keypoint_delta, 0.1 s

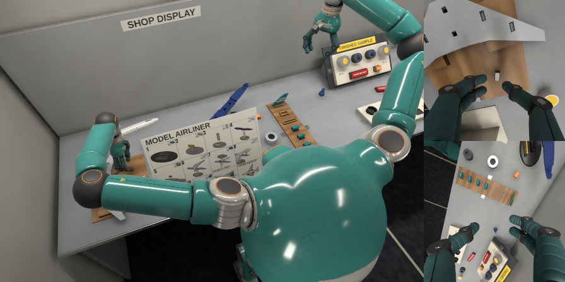R 377 570 841, 1 100 -1, -70 1 71, 52, tips 0 -35 146, 12 34 146, -12 34 147. L -371 862 550, 0 100 -6, 1 6 100, 25, tips 0 22 145, 12 -21 147, -12 -21 147. Base. Camera 930, -3 80 60, 100 3 0

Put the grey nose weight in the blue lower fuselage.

R500500500497500503503500496t500501499i500500500m500500500 L501502502500499497500499506t500500501i500500500m500500500 B500500500
